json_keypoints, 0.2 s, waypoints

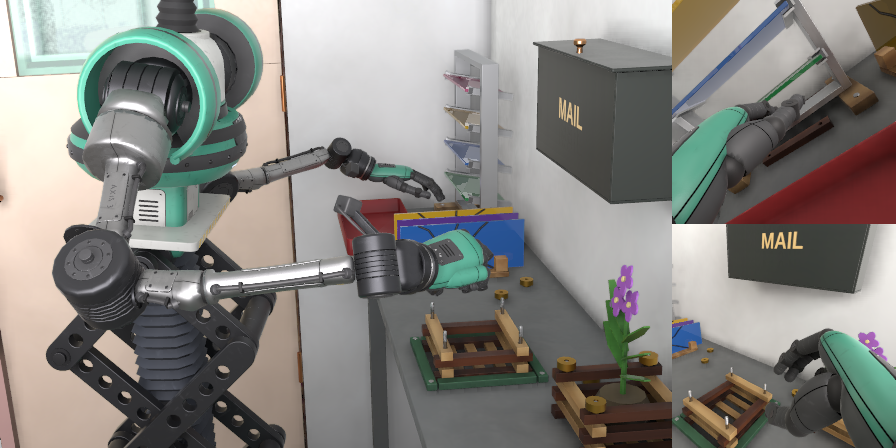R 454 -297 212, 7 70 -71, 84 34 43, 32, tips 15 23 125, 24 71 126, 6 70 125, -10 40 66, -22 39 59. L 408 569 59, 39 5 -92, -91 -12 -40, 10, tips 68 -88 87, 30 -110 119, 6 -117 127, -18 -110 121, -41 -93 104. Base. Camera 402 -1432 641, -8 95 -29, 100 8 -4
{"right": {"points": [445.9, -381.2, 297.1, 432.5, -305.8, 201.1, 476.4, -287.8, 223.4], "thumb": [14.7, 23.2, 124.6], "index": [23.9, 70.9, 125.9], "middle": [6.1, 70.2, 125.3], "ring": [-10.0, 40.1, 66.0], "little": [-21.6, 39.0, 59.4]}, "left": {"points": [360.4, 563.2, 168.8, 393.9, 567.1, 52.7, 421.6, 570.7, 64.8], "thumb": [68.5, -87.7, 86.8], "index": [29.5, -109.6, 119.4], "middle": [5.6, -116.6, 126.6], "ring": [-18.1, -109.8, 121.0], "little": [-41.4, -93.4, 104.4]}, "base": [0.0, 0.0, 0.000]}

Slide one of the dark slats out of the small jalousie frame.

{"right": {"points": [446.5, -380.7, 297.3, 432.3, -305.4, 201.3, 476.4, -287.3, 223.3], "thumb": [14.8, 23.2, 124.6], "index": [23.9, 71.1, 125.9], "middle": [6.0, 69.8, 125.3], "ring": [-10.0, 40.0, 65.3], "little": [-21.3, 38.9, 59.5]}, "left": {"points": [410.2, 571.5, 138.2, 432.0, 574.1, 19.3, 460.9, 577.5, 28.6], "thumb": [68.4, -87.7, 86.9], "index": [29.6, -109.8, 119.4], "middle": [5.7, -117.0, 126.8], "ring": [-18.1, -110.0, 120.9], "little": [-41.0, -93.1, 104.1]}, "base": [-0.4, -0.3, 0.000]}
